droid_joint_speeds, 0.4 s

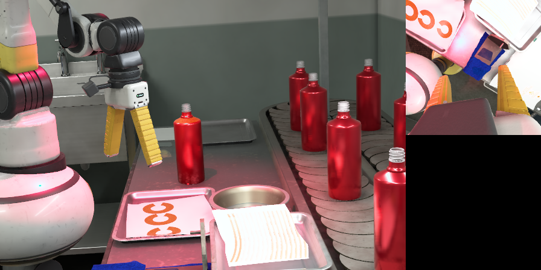R joints 84 2 133 0 90 -84, 65 -361 255, 0 0 -100, 0 -100 0, 111. Torso joints 140. Camera -780 -1432 647, 68 69 -25, 70 -71 -7

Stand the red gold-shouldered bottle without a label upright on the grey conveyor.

[0.00, 0.01, 0.01, 0.00, 0.00, 0.00, 0.00, -0.091]
